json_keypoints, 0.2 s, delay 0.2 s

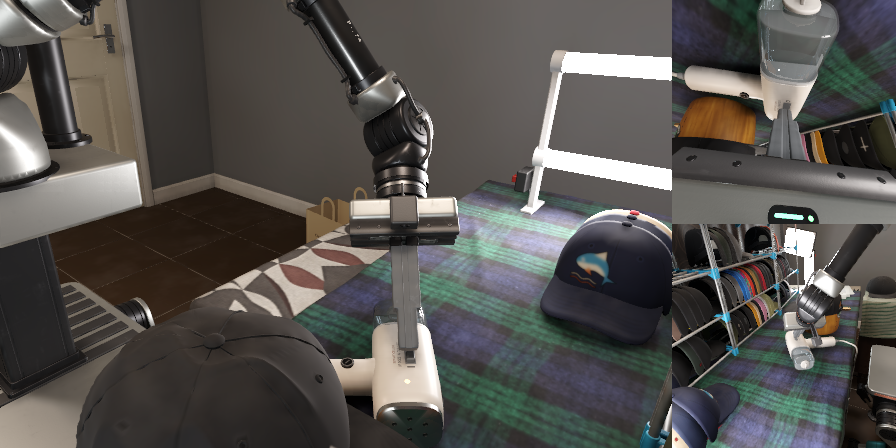R 558 202 86, 45 -55 -71, 82 57 8, 0. Camera 767 -202 417, -57 72 -40, 78 62 2
{"arm": {"points": [504.9, 267.5, 171.0, 550.3, 196.1, 85.3, 566.7, 207.4, 86.8]}}

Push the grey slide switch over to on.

{"arm": {"points": [487.6, 292.1, 233.1, 508.5, 203.1, 145.4, 574.9, 249.3, 151.9]}}
